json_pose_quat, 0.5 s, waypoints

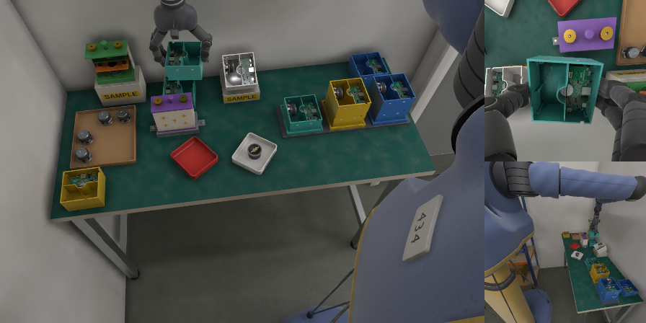R 682 -621 208, 1 -1 -100, 96 28 1, 92, tips 0 -61 177, 15 54 178, -15 54 178. Base. Camera 286 126 980, 15 -50 -85, -96 -27 -1
{"arm": {"position": [0.682, -0.621, 0.208], "rotation": [0.006, 0.602, 0.799, -0.001], "gripper": 0.092, "thumb": [0.000, -0.061, 0.177], "index": [0.015, 0.054, 0.178], "middle": [-0.015, 0.054, 0.178]}, "base": [0.000, 0.000, 0.000]}

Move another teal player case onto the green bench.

{"arm": {"position": [0.548, -0.582, 0.191], "rotation": [0.003, 0.691, 0.723, 0.002], "gripper": 0.077, "thumb": [0.000, -0.049, 0.176], "index": [0.015, 0.045, 0.178], "middle": [-0.015, 0.044, 0.177]}}
